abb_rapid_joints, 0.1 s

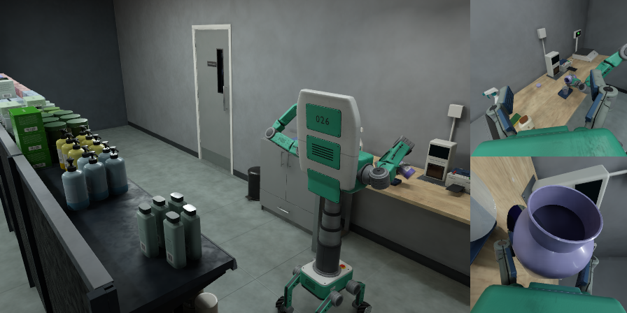R joints 111 -9 37 84 -135 -77 69, 691 -76 129, 92 -34 -21, 5 -43 90, 84. L joints 143 89 92 115 122 54 5, 393 393 560, 75 -65 -14, -64 -76 7, 116. Torso joints 332. Base. Camera -1678 -1292 1109, 54 77 -34, 82 -58 -1
T_ROB_R: MoveAbsJ [111.5,-9.0,37.1,84.2,-135.4,-77.4,69.0], vmax, fine, tool0;
T_ROB_R: g_MoveTo 83.6;
T_ROB_L: MoveAbsJ [142.7,88.5,92.1,115.5,121.8,54.5,4.6], vmax, fine, tool0;
T_ROB_L: g_MoveTo 116.0;
Set_torso [332.4];
Set_base [0.0,0.0,0.0];

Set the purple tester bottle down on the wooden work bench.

T_ROB_R: MoveAbsJ [112.3,-4.7,40.8,86.4,-135.9,-74.4,73.5], vmax, fine, tool0;
T_ROB_R: g_MoveTo 73.7;
T_ROB_L: MoveAbsJ [142.7,88.5,92.1,115.6,121.7,54.5,4.7], vmax, fine, tool0;
Set_base [0.0,0.2,0.0];
